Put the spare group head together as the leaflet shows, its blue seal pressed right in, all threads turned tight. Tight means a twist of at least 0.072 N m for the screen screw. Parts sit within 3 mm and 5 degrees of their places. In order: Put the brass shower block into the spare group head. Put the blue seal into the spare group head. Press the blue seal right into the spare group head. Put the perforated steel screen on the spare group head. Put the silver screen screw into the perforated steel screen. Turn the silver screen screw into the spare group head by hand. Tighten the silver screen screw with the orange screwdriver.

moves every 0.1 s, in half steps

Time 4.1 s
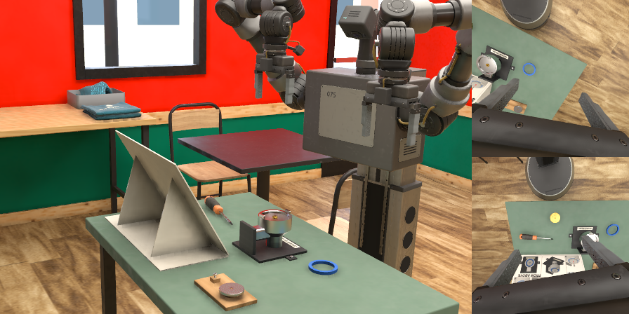C514 R529569691500600500567500426110e500503747 L589575593500600500567500426110e648501618

hold
R500496500 L500496500
R500486500e500486500 L500486500e500486500
R500472500e500470500 L500470500e500470500
R501456502e500456500 L501456502e500456500
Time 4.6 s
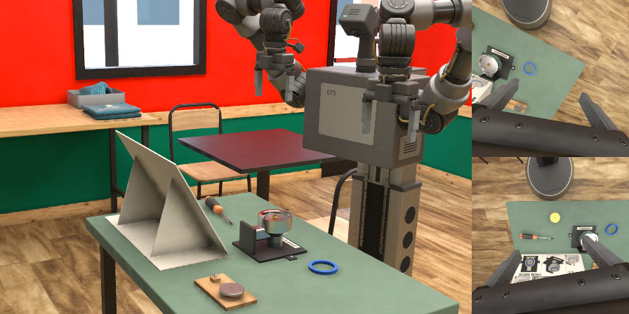C514 R529566691500600500567500426110e500500747 L589572593500600500567500426110e648499618

R501446502e503450501 L501446502e500450504
R501442502e505448502 L501442502e498448505
R500448500e503450501 L500446500e499450503
R500450500e502452499 L500452500e500452500
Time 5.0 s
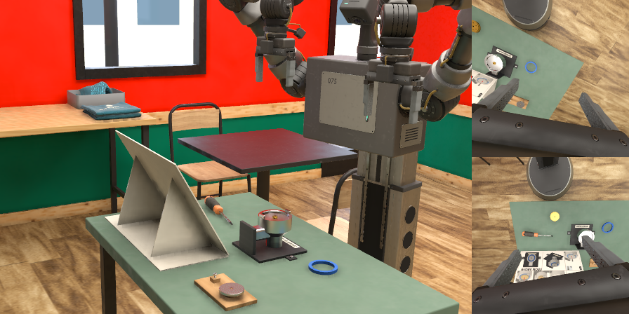C514 R529556691500600500567500426110e501490747 L589561593500600500567500426110e648489619

R499454498e500454500 L500454500e500454500
R500454500e500454500 L500456500e500454500
R500454500e500454500 L500454500e500454500
R501454502e500454500 L500452500e500454500
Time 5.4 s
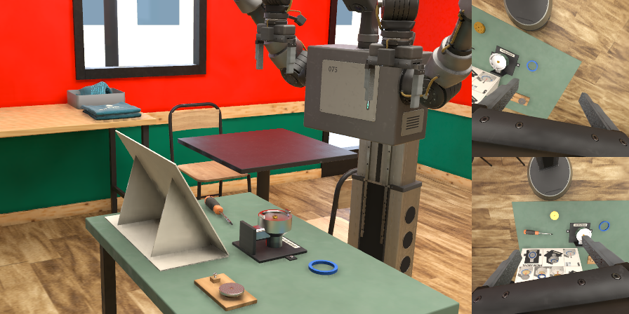C514 R529546691500600500567500426110e501481747 L589552593500600500567500426110e648480619

R500456500e500454500 L500454500e499454498
R501456502e497456499 L500456500e499456498
R500458500e497458499 L500460500e501456497
R500466500e492462497 L500466500e502460493
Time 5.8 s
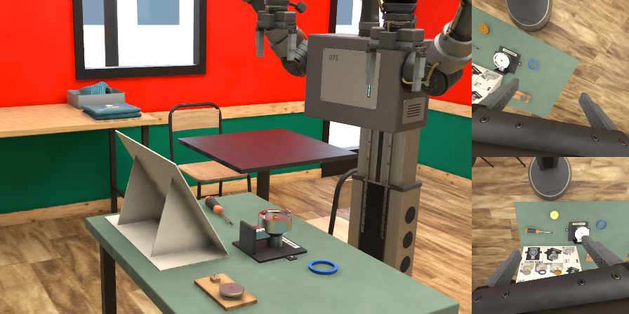C514 R529538691500600500567500426110e500472747 L589543593500600500567500426110e647471619

R500482500e495476498 L501482502e502474493
hold
L500500500
hold
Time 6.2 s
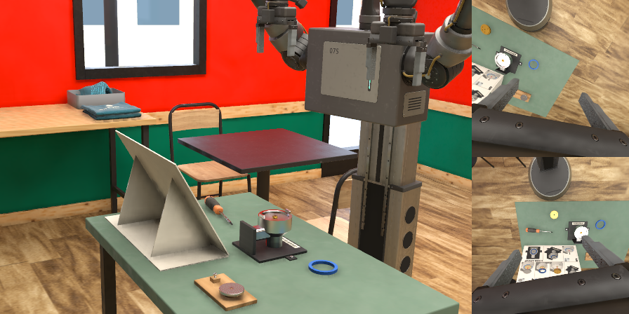C514 R529536691500600500567500426110e500469746 L589541593500600500567500426110e648468618

hold
hold
B502500500
B511500500
B526500500
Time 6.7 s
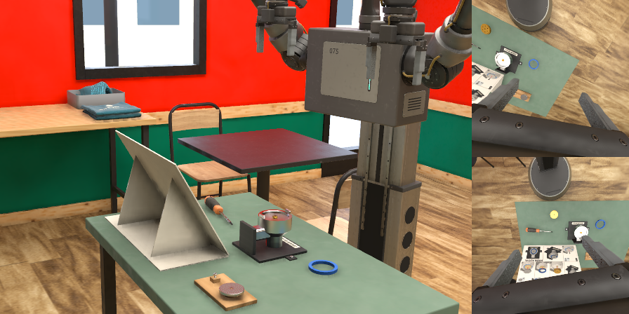C514 R528535691500600500567500426110e499469746 L588541593500600500567500426110e647468617

B539500500
B542500500
B535500500
B519500500
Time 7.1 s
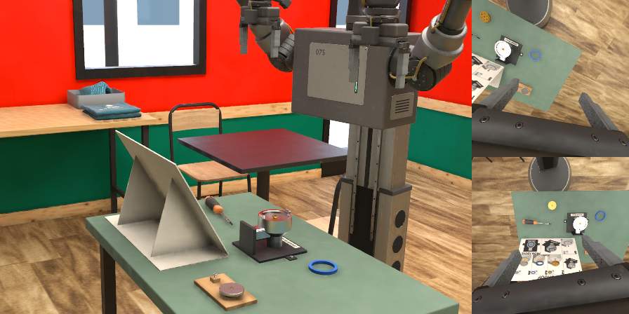C514 R515536678500600500567500426110e487469735 L575542580500600500567500426110e635468607

B506500492
B500500477
L520490524 B499500458
R506496515 B498500443
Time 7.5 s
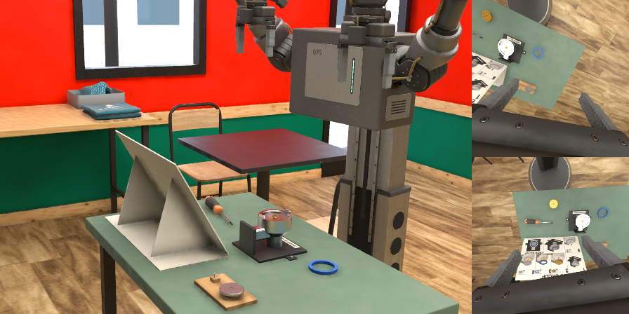C514 R514535684499600500563500422110e487469741 L568541583499600500563501422110e628468604

L482502498 B499500435
B501500434
B501500443
B500500456
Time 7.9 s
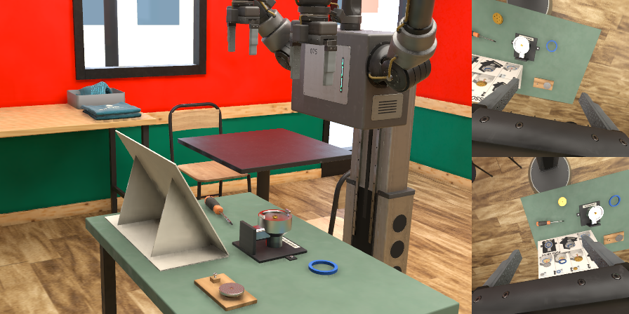C514 R504536699501600500548500412110e491469761 L539542590501600500548500412110e604468601

L517492506 B499500475
L519492505
R506498498
hold
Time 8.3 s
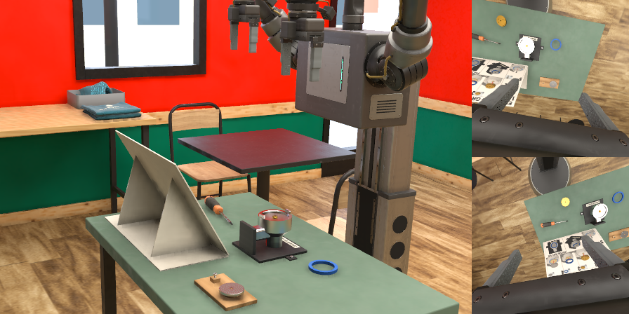C514 R506535705500600499544500410110e493469766 L537540594500600500544500410110e599467601

L493506492
hold
hold
hold
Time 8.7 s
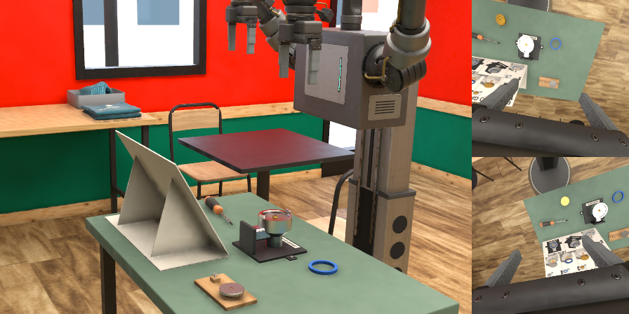C514 R505536704500600500544500410110e493469765 L535541593500600500544500410110e599468601

hold
hold
hold
hold
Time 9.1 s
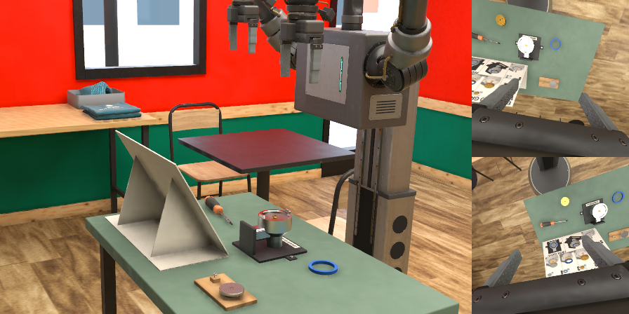C514 R505535704500600500544500410110e493469765 L536541593500600500544500410110e600468601

R499510503500504500460 L507502495501504502500
R497522503500510500460e493504505 L519504488500508506500
R491546504500520500460e490506508 L535510469502516512500
R485566501500530500461e489508511 L550516453502524516500
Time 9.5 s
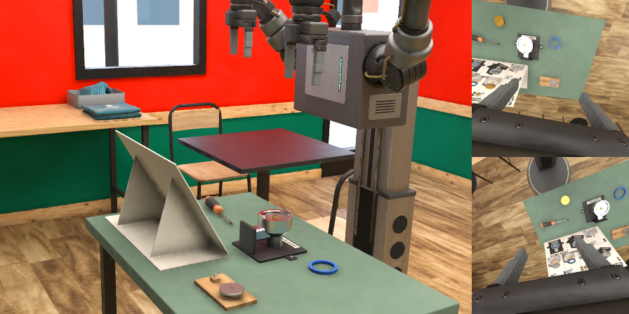C514 R504540704500600500538500408080e492470766 L539542591496600501539502408110e605469598

R481590501500538500500e481518505 L569526435504534522500
R479602502500544500500e468534495 L581534428504540526500e631564451
R476610505500548500500e453552488 L587552432507548534500e646588450
R476610505498548501500e446564482 L585568448508556538500
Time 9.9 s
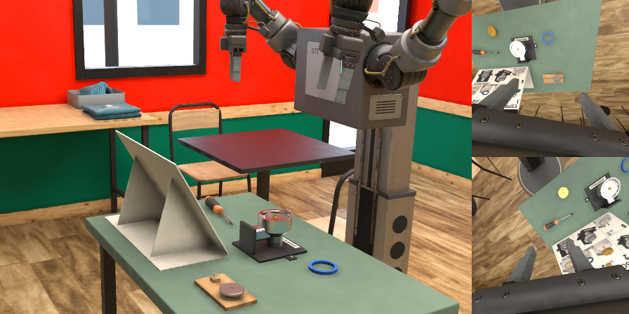C514 R500559705500600501511501401056e486476765 L554549578479598507513510401110e630482588

R474610506498548501500e448566482 L568590471512560542500e632652447
R475606503498546501500 L551602493512560542500e607662456
R476602505500544500500 L524606517512556542500e574662465
R478592504500538500500 L497596537513550538500e543620479
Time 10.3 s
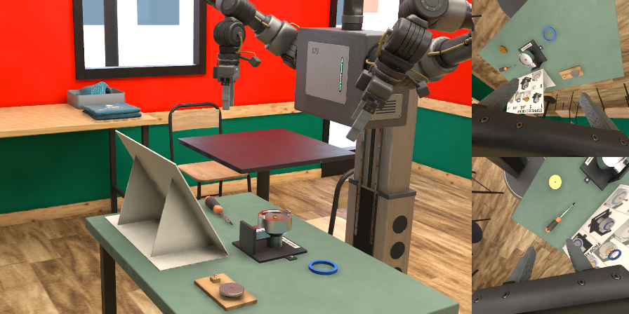C514 R495580705500600500479500402056e476489761 L564567575458587527470515406110e652513579

R479590506500538500500 L477590556513548538500e522578489
R474598506498542501500 L464586574514548537500e506554489
R473608508498546501500 L451582590515548539500e483574479
R474610506500548500500 L441572596516544535500
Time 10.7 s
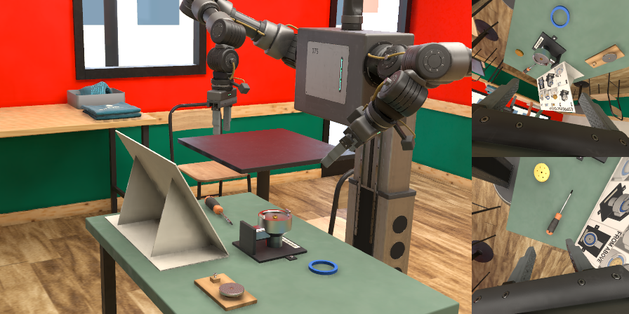C514 R491599706500600500452500412056e469504757 L558585589450571551437511423110e653528576

R475610503500548500500 L434560601514540531500
R477612502500548500500e472606494 L432552606513538527500
R478614504498548501500e476604499 L432542612510538526462
R482612505498548501500 L433532616507536523500
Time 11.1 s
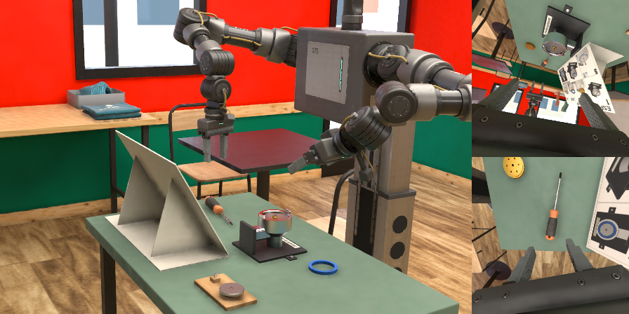C514 R486621707501600500426501432056e464523756 L544596609454556569417502444110e640551571

R485608506499546503500 L437526621505536519500
R493598503501540502500 L442522623505536518500
R496580501500532500500 L448520625501536515500
R497554499498522501500 L455518627494538513500
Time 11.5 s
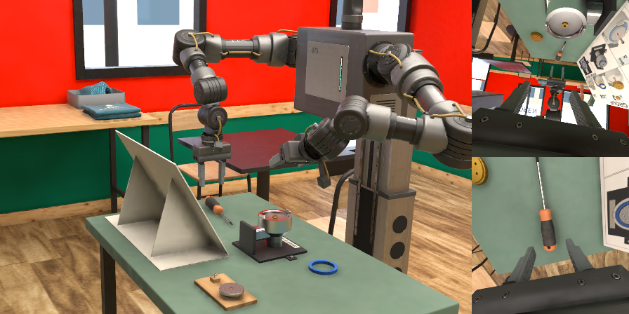C514 R484641707500600500411500455056e463539754 L533600633466548581406492466072e619571572

R498530501498514501500 L464516628487540511500
R501512502 L474514632483544511500
L483516629476546511500e351512532
L494520618466548513500e348474529
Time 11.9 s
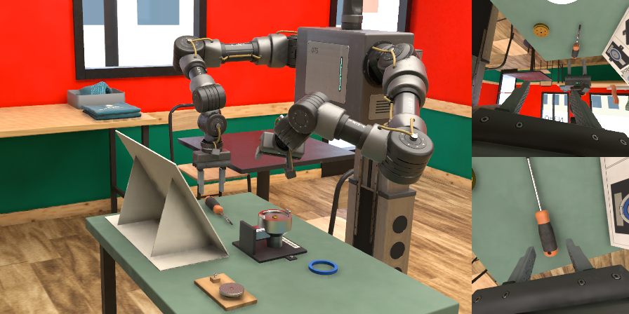C514 R484645707500600500408500461056e463543754 L527604658487555582402483495072e591579577

R500500500 L504524599458548514500e350436528
L510526576453548516500e355414535
L516530552448546516500e364396542
L519534531444544517500e376390550
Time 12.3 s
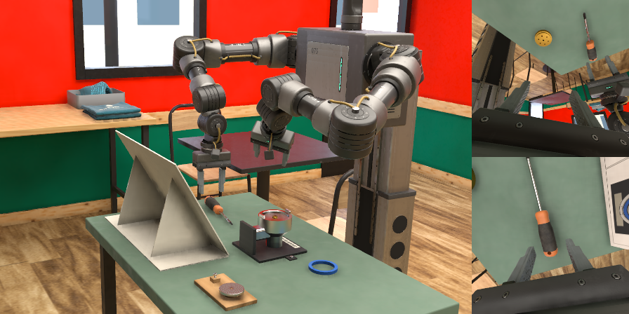C514 R484645707500600500408500461056e463543754 L528609674504577563408478533072e563565584

L520536514440546521500e378372567
L516534492435546521500e382358589
L510528477433546522500e389342612
L506522470437542520500e405352627
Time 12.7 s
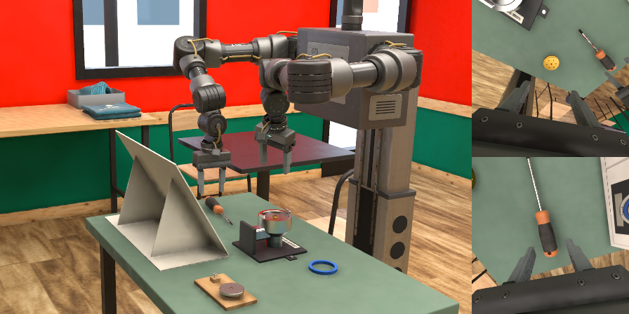C514 R484645707500600500408500461056e463543754 L531616674505597524427488567072e540538600

L503514473448534516500e428382620
L502506482469518510500e461436577
Le487478528
hold
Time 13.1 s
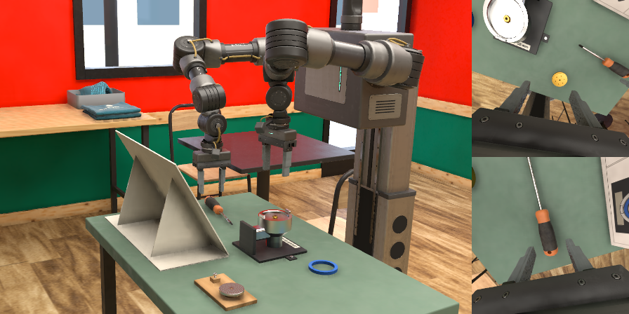C514 R484645708500600499408500461056e463543754 L531618671499600500438500579072e530523616

hold
hold
hold
L501500504
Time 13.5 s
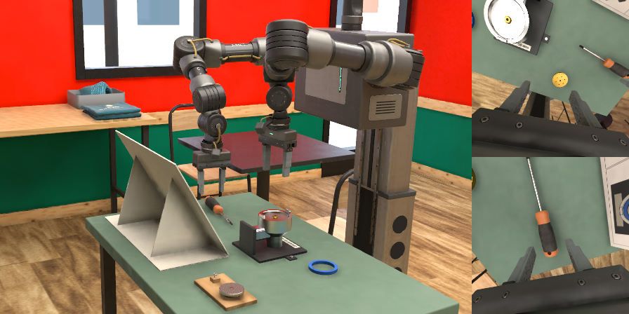C514 R484645707500600500408500461056e463543754 L531618670499600500438500579072e530523616

R501498502 L501500504
hold
hold
hold
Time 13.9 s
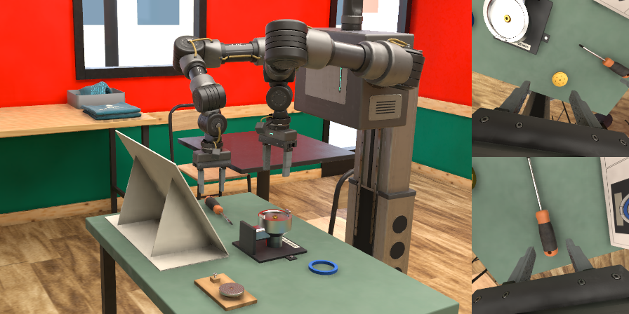C514 R484645707500600500408500461056e463543754 L531618671499600500438500579072e530523616

L499510509
L500522517
L497544531
L495562543
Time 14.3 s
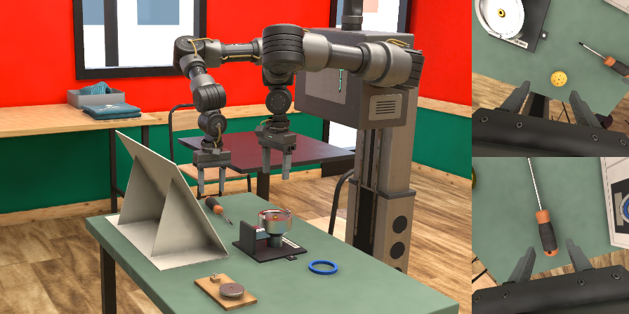C514 R484645708500600500408500461056e462543754 L531622674500600500438500579072e528527619

L493586554
L495600553
L496602540e483590545
R500500500 L498592522
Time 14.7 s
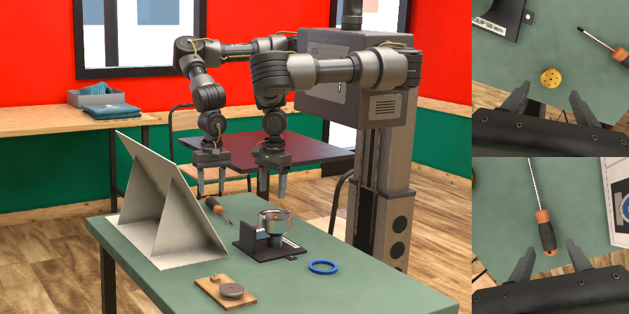C514 R484645708500600500408500461056e462543754 L530640684500600500438500579072e522544630

L498566507
L501544502
L499520498
L502508499500500500500
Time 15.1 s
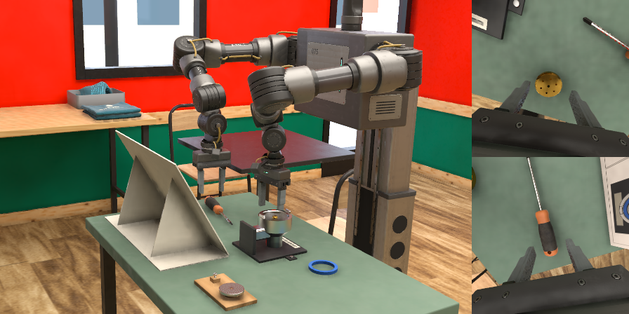C514 R484645707500600500408500461056e462543754 L530650684500600500438500579072e523553631

hold
hold
L500498500
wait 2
L499498498
